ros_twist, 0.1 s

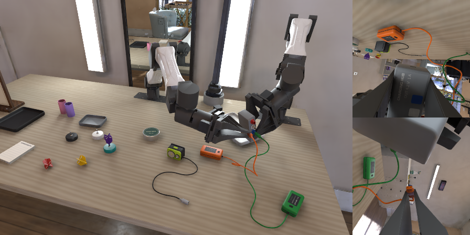R 495 180 175, 15 98 -11, -29 16 94, 10. L 391 192 114, 58 -61 -55, 72 70 -2, 52. Camera 1085 175 560, -81 -28 -52, -33 94 1

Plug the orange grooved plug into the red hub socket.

right_twist: {linear: {x: -0.005, y: 0.041, z: 0.089}, angular: {x: 0.44, y: 0.28, z: 0.34}}
right_gripper: {position: 0.000}
left_twist: {linear: {x: 0.029, y: -0.035, z: 0.022}, angular: {x: -0.18, y: -0.54, z: -0.38}}
left_gripper: {position: 0.042}
